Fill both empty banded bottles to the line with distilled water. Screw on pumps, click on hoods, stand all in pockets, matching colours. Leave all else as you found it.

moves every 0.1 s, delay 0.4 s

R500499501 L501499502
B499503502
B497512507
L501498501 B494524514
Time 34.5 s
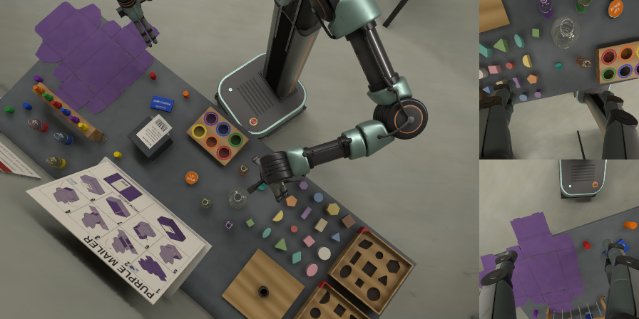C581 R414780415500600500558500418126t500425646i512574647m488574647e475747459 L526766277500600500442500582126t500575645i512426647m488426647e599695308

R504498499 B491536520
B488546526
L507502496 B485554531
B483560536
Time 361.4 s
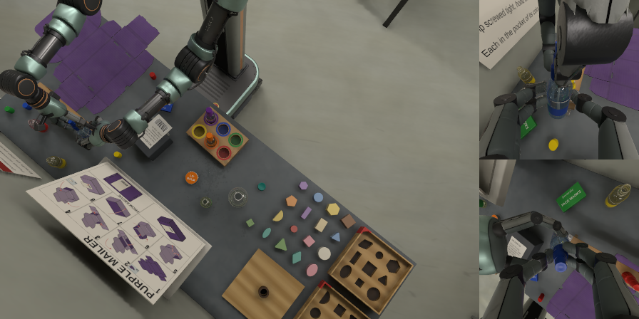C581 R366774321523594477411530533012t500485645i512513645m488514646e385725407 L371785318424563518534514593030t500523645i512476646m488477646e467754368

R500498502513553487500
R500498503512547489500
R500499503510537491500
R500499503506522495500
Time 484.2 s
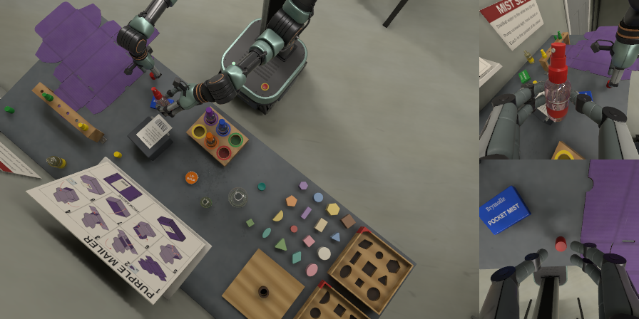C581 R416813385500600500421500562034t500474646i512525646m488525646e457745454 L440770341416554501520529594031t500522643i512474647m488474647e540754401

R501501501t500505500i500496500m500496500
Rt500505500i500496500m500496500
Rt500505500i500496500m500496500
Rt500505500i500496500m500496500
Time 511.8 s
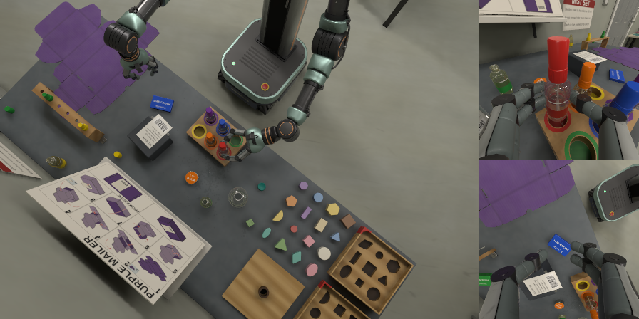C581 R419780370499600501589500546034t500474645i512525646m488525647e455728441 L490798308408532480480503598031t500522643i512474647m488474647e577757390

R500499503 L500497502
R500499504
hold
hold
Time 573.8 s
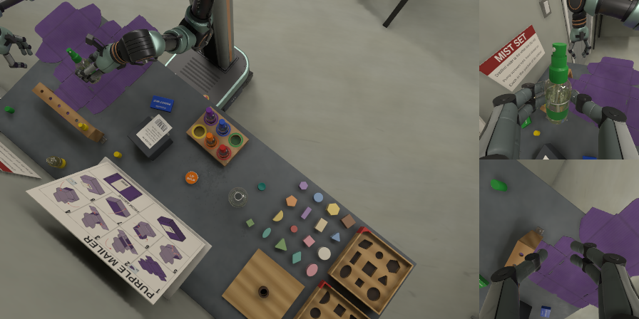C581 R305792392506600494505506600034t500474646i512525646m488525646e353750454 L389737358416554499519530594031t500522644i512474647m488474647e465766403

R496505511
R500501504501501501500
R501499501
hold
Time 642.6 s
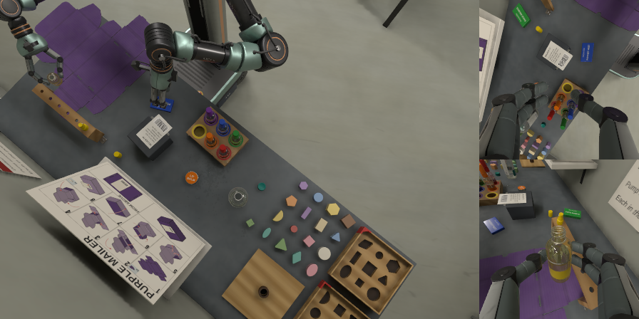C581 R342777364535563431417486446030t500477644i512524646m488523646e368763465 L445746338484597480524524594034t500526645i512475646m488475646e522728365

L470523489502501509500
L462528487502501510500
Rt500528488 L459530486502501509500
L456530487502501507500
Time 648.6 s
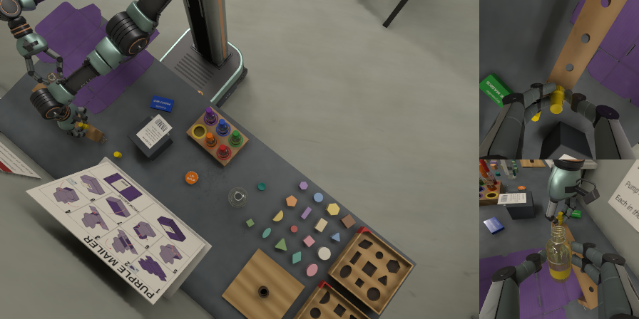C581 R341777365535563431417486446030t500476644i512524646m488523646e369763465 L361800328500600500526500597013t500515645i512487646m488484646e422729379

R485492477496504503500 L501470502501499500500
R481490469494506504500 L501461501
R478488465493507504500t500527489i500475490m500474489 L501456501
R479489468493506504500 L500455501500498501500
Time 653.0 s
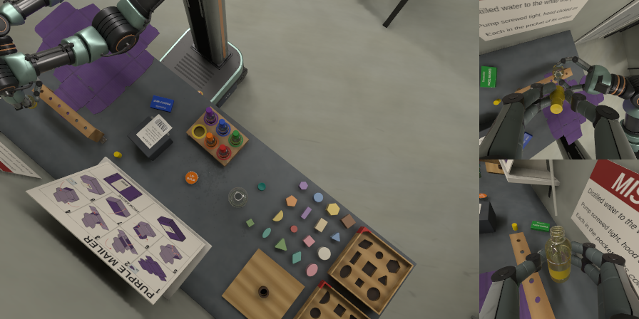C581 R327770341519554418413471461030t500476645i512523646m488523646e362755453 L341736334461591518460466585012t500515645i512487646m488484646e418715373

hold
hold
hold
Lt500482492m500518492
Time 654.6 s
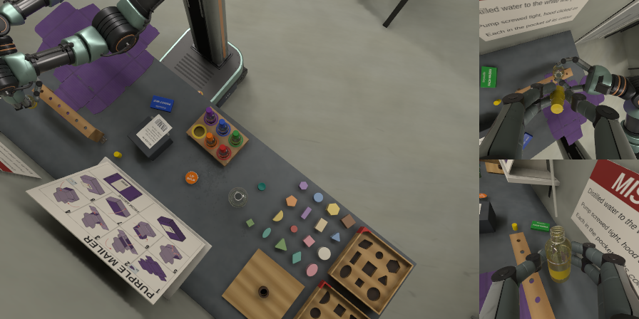C581 R327770341519554418413471461030t500476645i512523646m488523646e362755453 L341736334462591517460467585013t500515645i512487646m488484645e418715373

L494516505
L491521506
L490524506
L491523505499499500500
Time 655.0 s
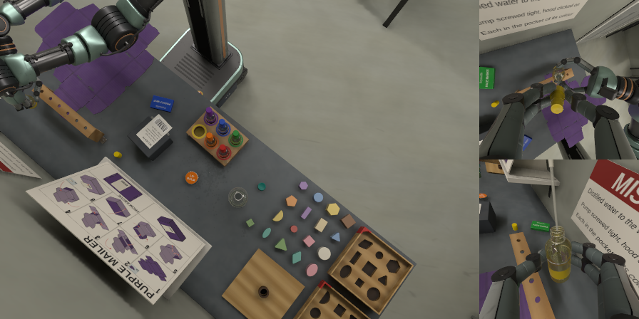C581 R327770341519554418413471461030t500476645i512523646m488523646e362755453 L339741335462591517459467585013t500515645i512487646m488484645e417716375

Rt500531486i500478492m500476491 L493519504
L495515504
L496511504
L498507503
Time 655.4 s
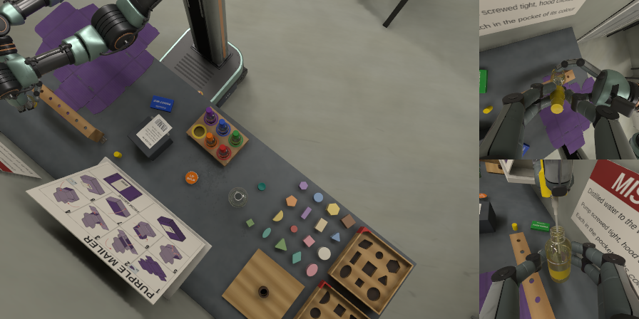C581 R326770341519554418413471461030t500476645i512523646m488523646e362755453 L334751337463591517459468585013t500515645i512487646m488484645e416717377

L499504502501497500500
L500502502503492499500
L501501502507483497500
L501502502511473495500t500479490i500516493m500520491
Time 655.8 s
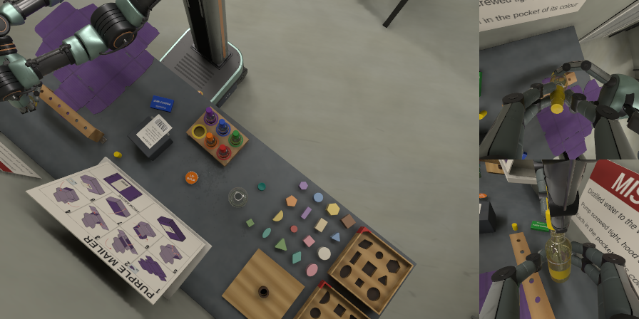C581 R327770341519554418413471461030t500476645i512523646m488523646e362755453 L332756338463591516458468585013t500515645i512487646m488484645e416717377

L501502502514465494500t500476488i500518492m500523489
L501502502516461493500t500473486i500520491m500525488
L501502502517460493500
L501501501516461493500
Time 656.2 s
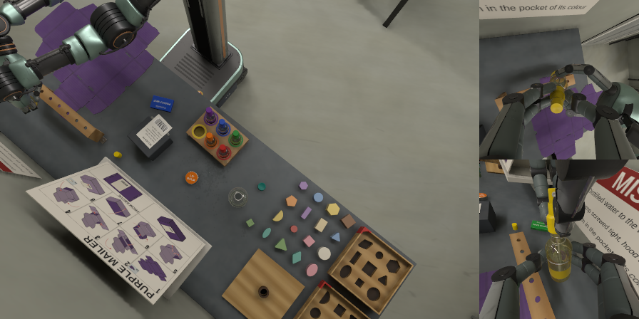C581 R326771341519554418413471461031t500476645i512524646m488523646e362755453 L332758338462591516440463571012t500515645i512488646m488484645e416717378

L501501501516461493500t500476488i500517492m500522489
L501500501515464493500t500473486i500519491m500524488
L501500502513469494500t500478489i500516493m500521490
L502499502510476496500t500479490i500514495
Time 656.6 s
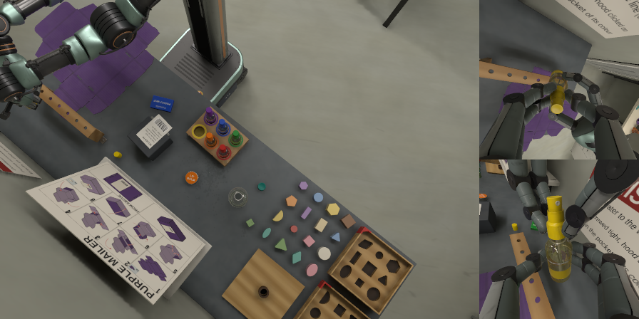C581 R327770341519554418413471461031t500476645i512524646m488524646e362755453 L331759338462591516410460518012t500515645i512488645m488484645e416717378

L502499503506485497500t500476488i500514494m500524489
L502499502503493499500t500473486i500513494m500527487
Lt500473485
hold
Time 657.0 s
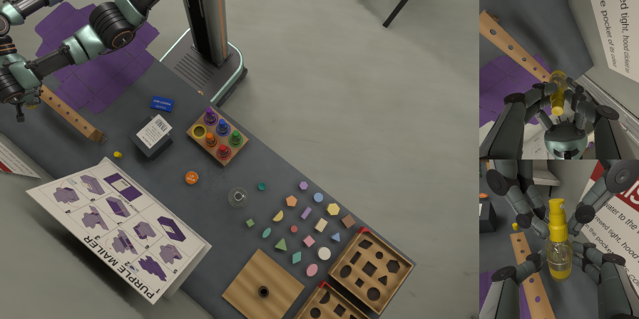C581 R326770342519554418413471460031t500477644i512524646m488524647e362755453 L331759338462591516410468472011t500515645i512492644m488483645e416716377

hold
hold
hold
L501499502494513503500
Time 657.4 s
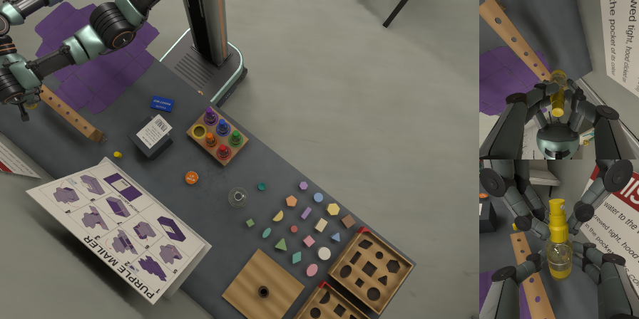C581 R326770342520554418413471460031t500477644i512524646m488524647e362755453 L331759338462591517411470466010t500515645i512493644m488483645e416716377

L501499502488527505500
L501498503484539507500
L501498503481547509500
L501498503479551510500
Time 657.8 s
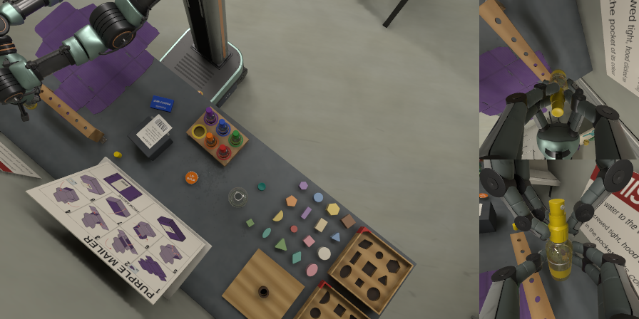C581 R326770342520554418413471460031t500477644i512524646m488524647e362755453 L331759338462591516410468473010t500515644i512493644m488483645e416716377

L501499503478553510500
L501498503479553509500i500511495m500528486
L501498503479553510500
L502498503478553510500
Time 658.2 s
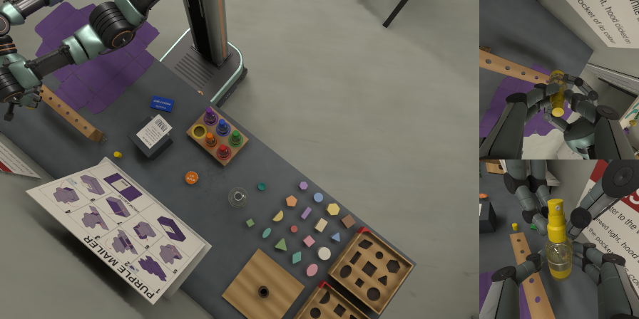C581 R327770342519554418413470461031t500476644i512524646m488524647e362755453 L330759338462591516417459538010t500515644i512493644m488483645e416716378

L502499503479552510500
L503499503479552510500
L503499503479551510500
L503499503479552510500
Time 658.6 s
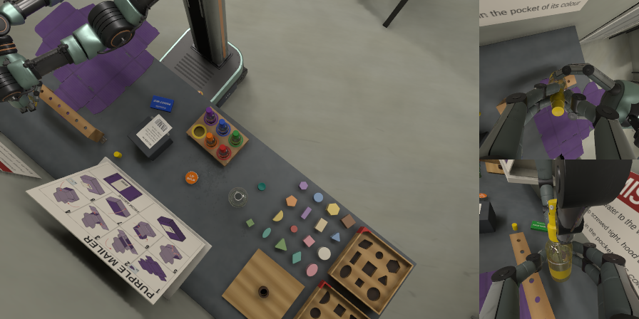C581 R326770342519554418413470461031t500476644i512524646m488524647e362755453 L330759339463591516473472592010t500515644i512493644m488483645e415716378

L503498502478553510500
L503499502478553510500
L503499502479552510500t500474486i500509496
L503499502479551509500
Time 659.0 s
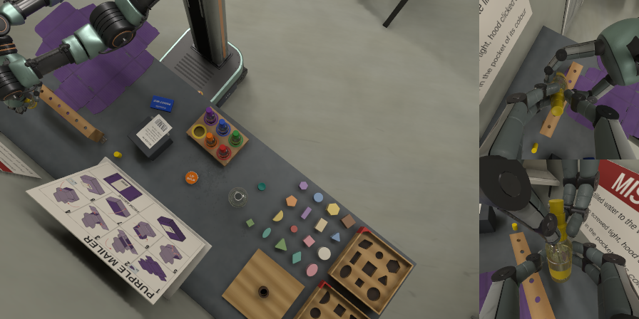C581 R327770341519554418413471461031t500476644i512524646m488524647e362755453 L330759339462591516544502590010t500515644i512493644m488483645e415717378

L503499501479551509500
L503499501479553510500
L503498500479553510500
L503498500479552510500
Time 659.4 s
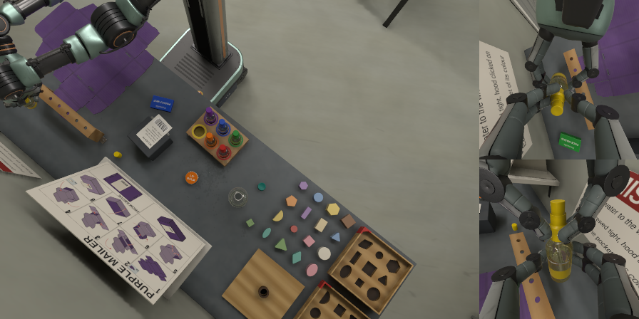C581 R326770341519554418413471461031t500477644i512525646m488524647e362755453 L331759340462591516589531532010t500515644i512493644m488483645e416718379

L502498500478552510500
L502498500478552510500
L501498500479552510500
L501498500479552510500
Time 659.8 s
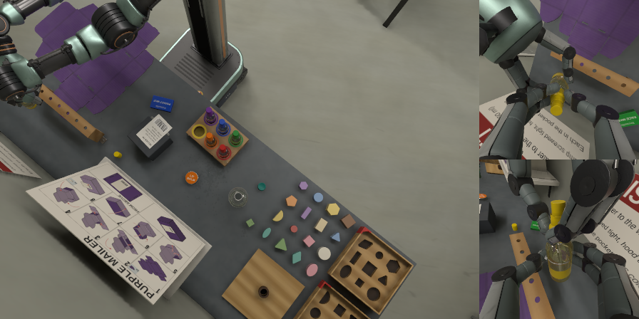C581 R326770341519554418413471461031t500477644i512525646m488524647e362755453 L332760339463591517579541455010t500515644i512493644m488483645e416719379

L501498500478552510500
L501498501478553510500
L501498501479551509500m500529485
L501497501482546508500
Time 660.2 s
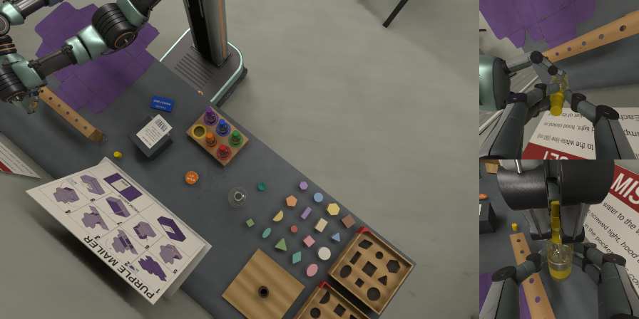C581 R326770341519554418413471461031t500477644i512525646m488524647e362755453 L332760339462591517521526406010t500515644i512493644m488483645e416718378

L501497501485537507500
L501498501492521504500
L501498502497508502500
hold
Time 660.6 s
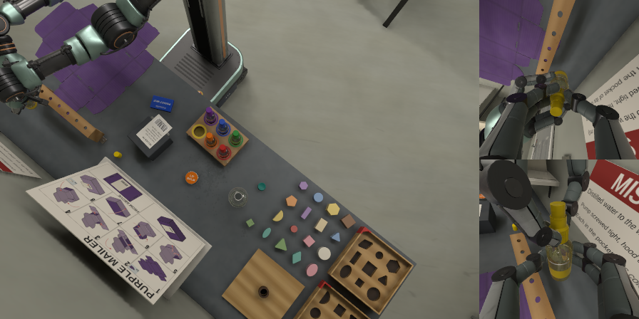C581 R326770342519554418413471461031t500477644i512525646m488524647e362755453 L332760338463591516452496413010t500515644i512493644m488483645e416717378

hold
Li500508496m500529484
hold
L502499501
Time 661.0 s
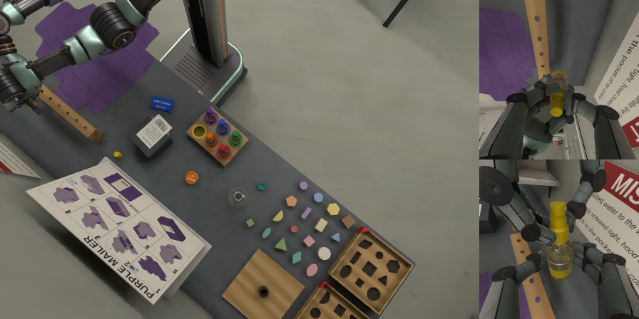C581 R326770342519553418413471461031t500477644i512525646m488524647e362755453 L331760338463591516437488423010t500515644i512493644m488483645e416717378

hold
hold
R501499500
Lt500479490i500506498m500524488
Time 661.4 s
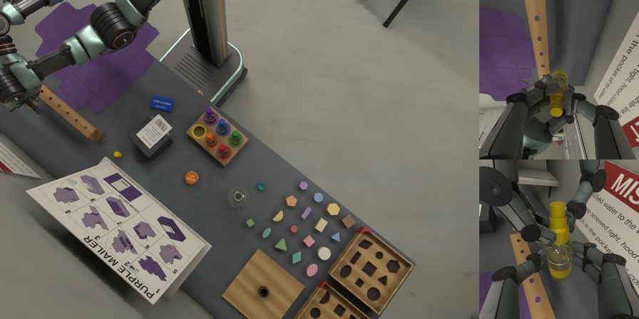C581 R326770342519553418413471461031t500477644i512525646m488524647e362755453 L331760338463591516437488423010t500515644i512493644m488483645e416717378

L502497502500499500500t500492497i500502500m500510497
L502497503501497499500t500501500i500499500m500499500
L502498503503492499500t500502500i500498500m500498500
L502498503506486498500t500502500i500497500m500497500
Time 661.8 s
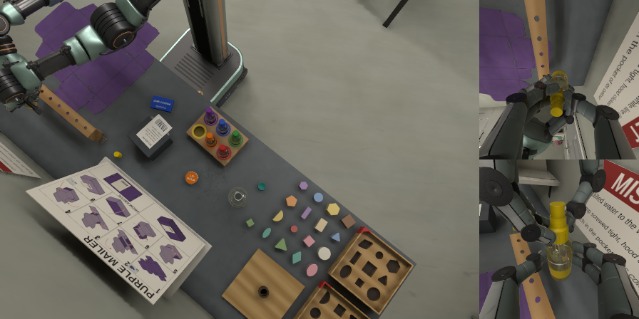C581 R326770342519554418413471461031t500477644i512525646m488524647e362755453 L331760338463591517437488423010t500515644i512493644m488483645e416717377

L502499502509479496500t500503500i500496500m500497500
L502499502512471495500t500506500i500486501m500494500
L503499502515463493500i500483501m500496500
L503499503518455492500t500504500i500484501m500499500
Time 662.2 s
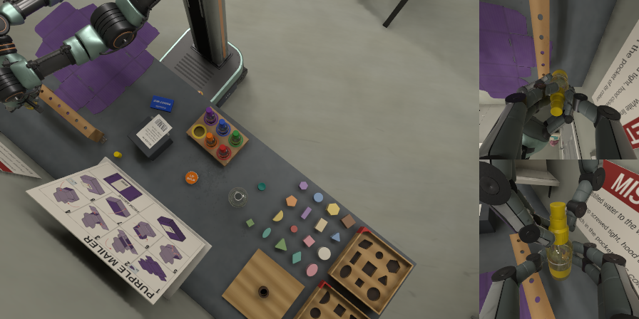C581 R326770342519554418413471461031t500477644i512525646m488524647e362755453 L331760338462591516445492417015t500518645i512491645m488480646e416718378

L503498502520451491500i500494501
L502499503521450491500i500500501
L502499502521450491500i500503501
L502499503520450491500
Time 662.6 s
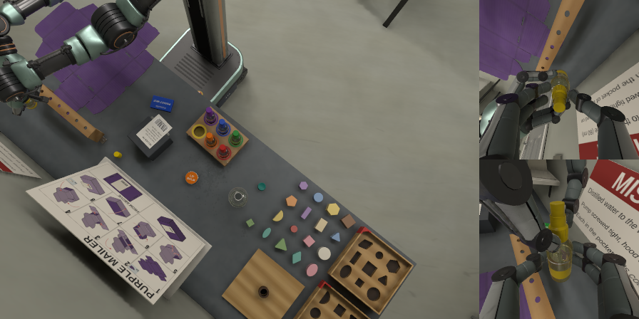C581 R326770341519554418413471461031t500477644i512525646m488524647e362755453 L331760339462591516492514401031t500523645i512476646m488476646e416718378

L502499503520450490500m500500501
L501498503521450490500
L501498502520451491500
L501498501520450491500
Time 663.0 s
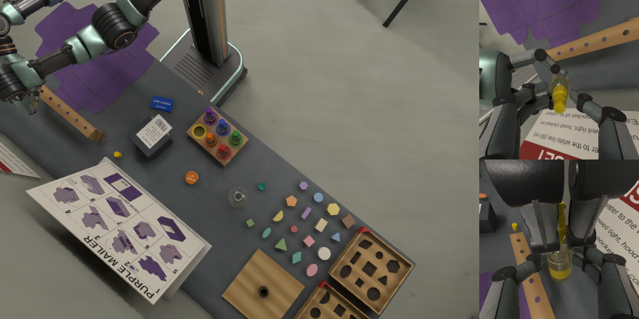C581 R326770341519554418413471461031t500477644i512525646m488524647e362755453 L332760339462591516558537428031t500524645i512476647m488477646e416719379

L501498501520449491500
L500498501520450491500
L500498502520451491500
L500498501520451492500
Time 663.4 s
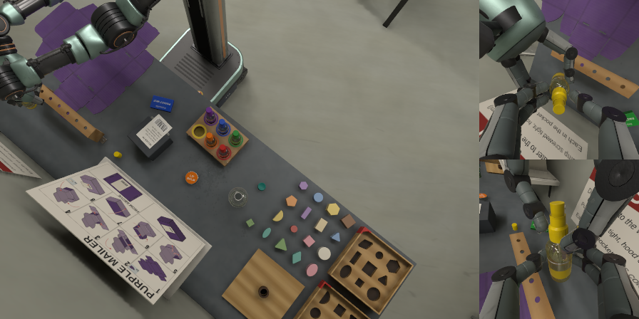C581 R326770341519554418413471461031t500477644i512525646m488524647e362755453 L331759340463591516591540486031t500524645i512477647m488476647e416718379

L501498501518456493500
L502499501515463494500t500498501i500504500m500504500
L502499501512472495500t500496501i500506500m500506500
L501499500509479496500m500506500
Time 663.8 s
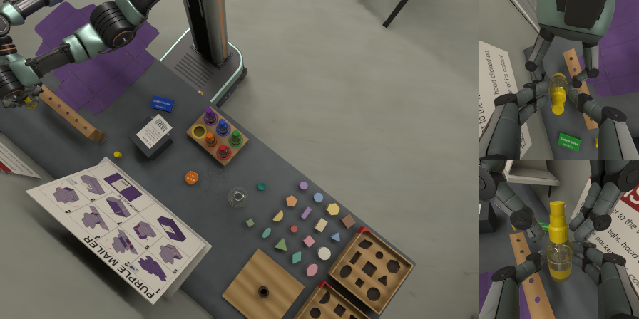C581 R326770341519554418413471461031t500477644i512525646m488524647e362755453 L331759340463591516574519565031t500524645i512477647m488476647e415717379

L501499500506486497500t500494500i500506500m500506500
L502499501503492498500t500494500i500506500m500500499
L502499502500498500500t500494500i500506500
L502499502499502501500t500499499i500506499
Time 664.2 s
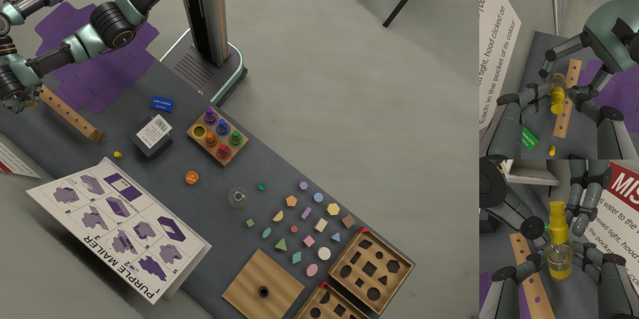C581 R326770341519554418413471461031t500477644i512525646m488524647e362755453 L330759340462591517543501590024t500522646i512480647m488480647e415717378

L502499502499503501500i500506500
Lt500494498i500503499m500503499
Lt500482493i500510495m500512496
Lt500479491i500513493m500514495
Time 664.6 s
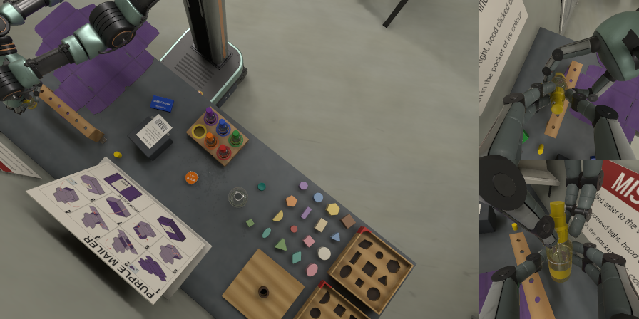C581 R326770341519554418413471461031t500477644i512525646m488524647e362755453 L330759339462591516535497594016t500516646i512487647m488480647e415717378

Lt500479490i500515493m500517494
Lt500480490m500520493
L502498501499501500500t500479489m500521492
L502498501495511502500i500510496m500522492
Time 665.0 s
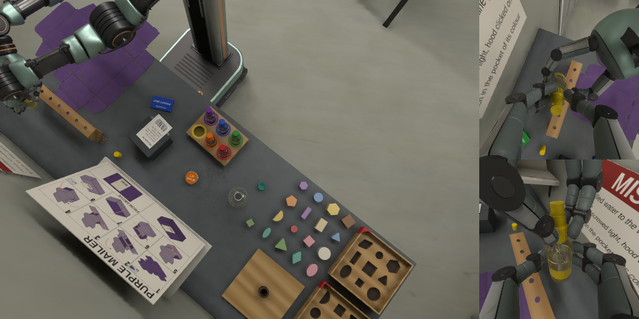C581 R326770341519554418413471461031t500477644i512525646m488524647e362755453 L330759339462591517536498593010t500513645i512492645m488480646e415717378

L503498501490523505500t500478489
L503499501485535507500t500478488m500523491
L503499501482543508500t500477488i500510495
L503499501481547508500t500476486i500512494m500525489
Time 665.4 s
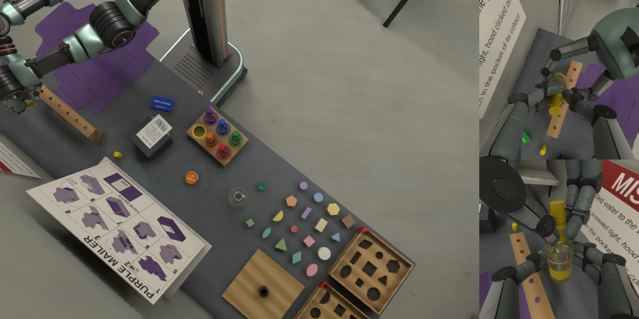C581 R326770341519554418413471461031t500477644i512525646m488524647e362755452 L330759339463591517538499592008t500512644i512494644m488480646e415717378

L503499501480548509500t500473485i500514493m500527488
L503499500482545509500t500473484
L502498500483541508500i500510495m500528487
L502498500484539507500t500475485i500507496
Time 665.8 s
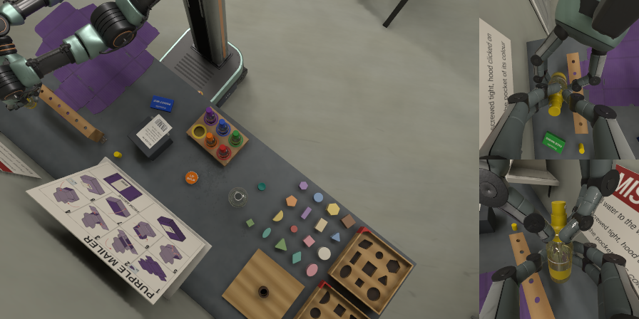C581 R326770341519554418413471461031t500477644i512525646m488524647e362755452 L331759340463591516577521560008t500512644i512494645m488480646e415718379

L501498501484539507500i500505497
L501498501485538507500
L501497500484539508500
L501497500484539508500
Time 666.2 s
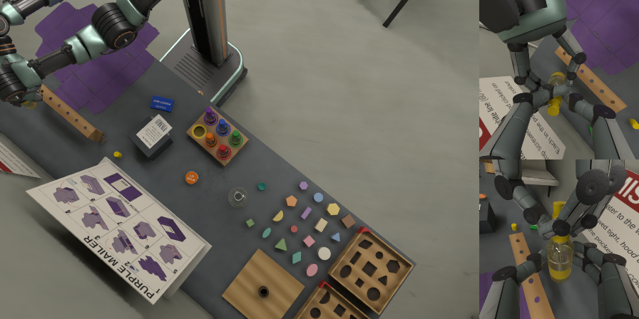C581 R326770341519554418413471461031t500477644i512526647m488525647e362755452 L332760339463591516591539490002t500511644i512504640m488479646e416719379

L501498501484539508500
L501498501484539507500t500476486i500505497
L500497501484538507500
L500497501485538508500
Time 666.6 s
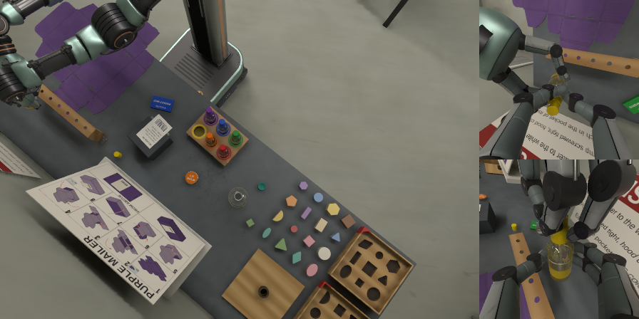C581 R326770341519554418413471461031t500477644i512526646m488525647e362755453 L332760339463591516567539437002t500511644i512505640m488479646e416718378

L500497501485538508500
L500497501484539507500
L500497501485538507500
L501497501490526505500
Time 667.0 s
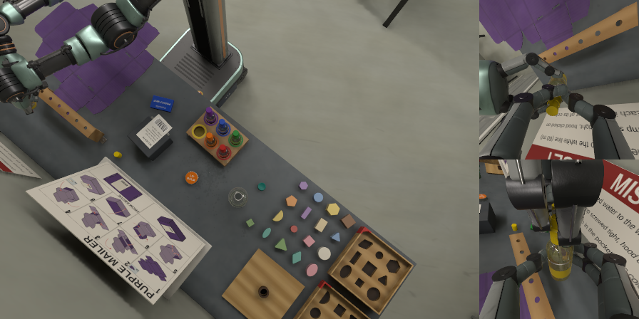C581 R326770341519553418413471461031t500477644i512525646m488525647e362755453 L332760338463591516521525405002t500510644i512505640m488479647e416718378

R501499501500500500500 L502499502501497500500t500479488m500531485
Lm500529487
Lt500480489m500532485
hold
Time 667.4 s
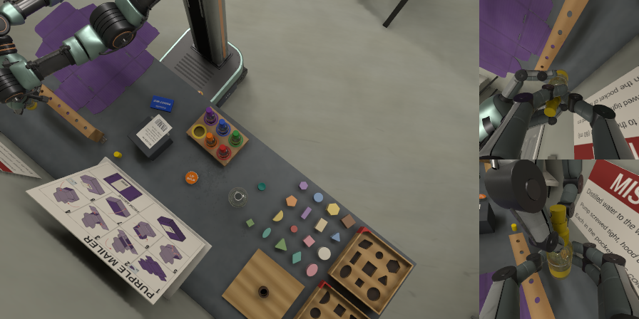C581 R326770341518553417412471462030t500476645i512523646m488523646e362755453 L331760338463591517473506404001t500509643i512505639m488477647e416716377

L502498501
hold
hold
hold
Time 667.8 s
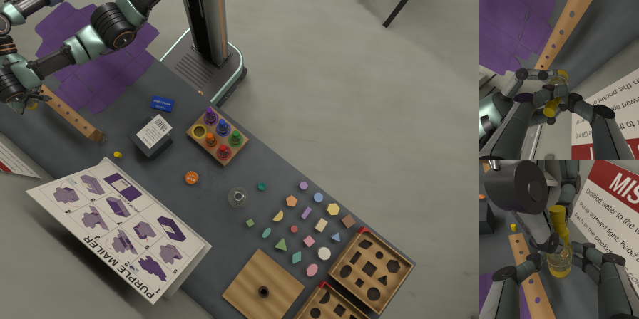C581 R326770341518553417412471462030t500476645i512523646m488523646e363755453 L331760338462591516484511402000t500509643i512505639m488477647e416717378

hold
Lt500480490m500533484
hold
hold
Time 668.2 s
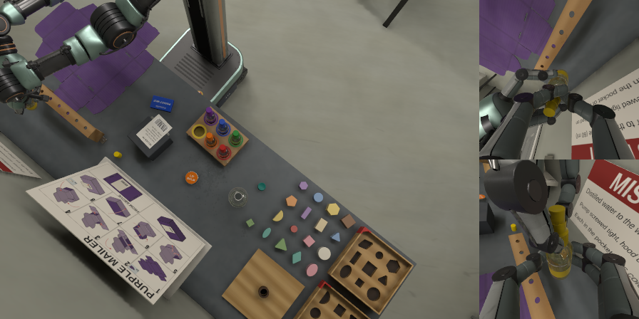C581 R326770341518553417412471462030t500476645i512523646m488523646e363755453 L331760338462591516484511402000t500509643i512506639m488477647e416717378

hold
hold
hold
hold
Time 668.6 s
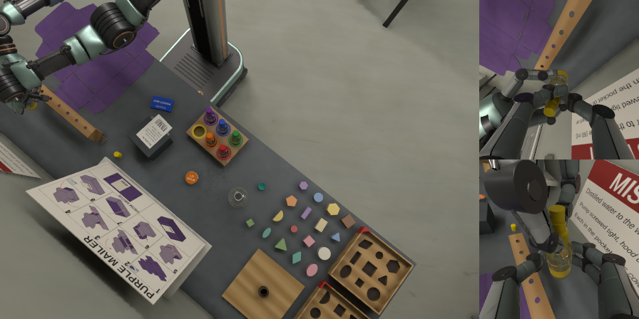C581 R326770341518553417412471462030t500476645i512523646m488523646e363755453 L331760338462591516484511402000t500509643i512506639m488477647e416717378

hold
hold
Lt500481490m500533483
hold
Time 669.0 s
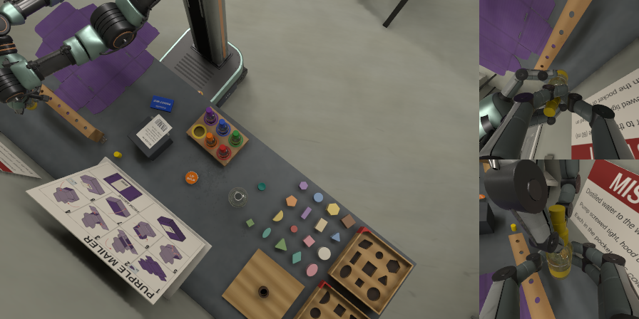C581 R326770341518553417412471462030t500476645i512523646m488523646e363755453 L331760338462591516484511402000t500509643i512506639m488477647e416717378

hold
hold
hold
hold
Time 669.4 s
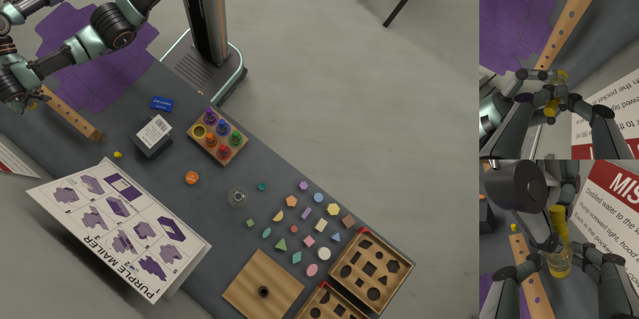C581 R326770341518553417412471462030t500476645i512523646m488523646e363755453 L331760338462591516484511402000t500509644i512506639m488477647e416717378

hold
hold
hold
Lt500482491m500534482
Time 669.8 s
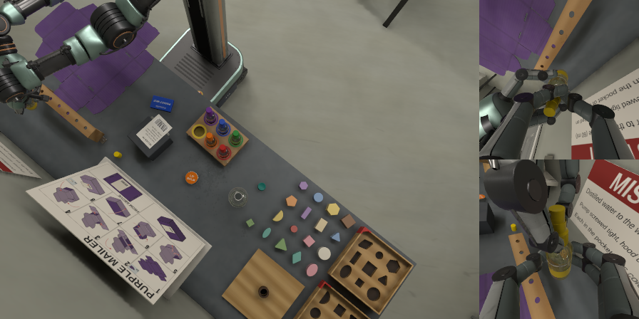C581 R326770341518553417412471462030t500476645i512523646m488523646e363755453 L331760338462591516484511402000t500509644i512506639m488477647e416717378

hold
hold
hold
hold
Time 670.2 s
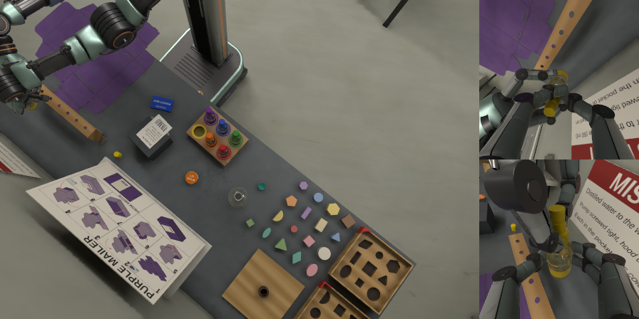C581 R326770341518553417412471462030t500476645i512523646m488523646e363755453 L331760338462591516484511402000t500509644i512506639m488477647e416717378

hold
hold
hold
hold
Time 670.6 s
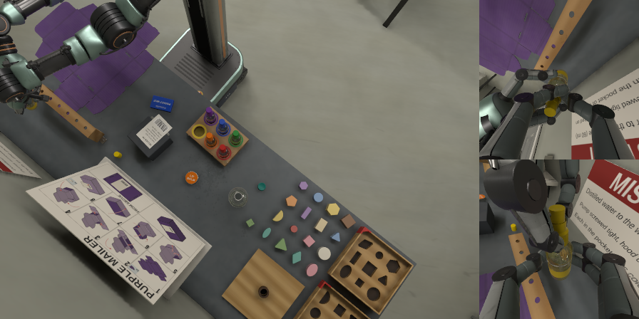C581 R326770341518553417412471462030t500476645i512523646m488523646e363755453 L331760338462591516484511402000t500509644i512506639m488478647e416717378

hold
hold
hold
hold
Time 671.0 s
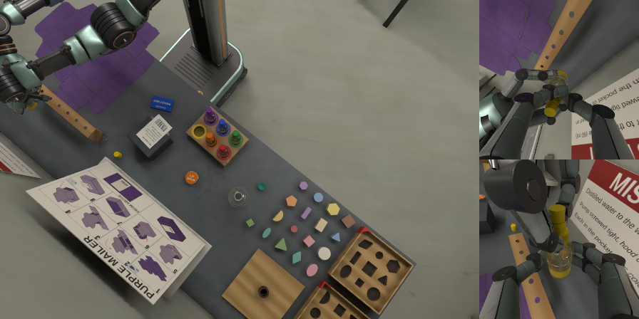C581 R326770341518553417412471462030t500476645i512523646m488523646e363755453 L331760338462591516484511402000t500509644i512506639m488478647e416717378

hold
hold
hold
Lt500483492m500534481
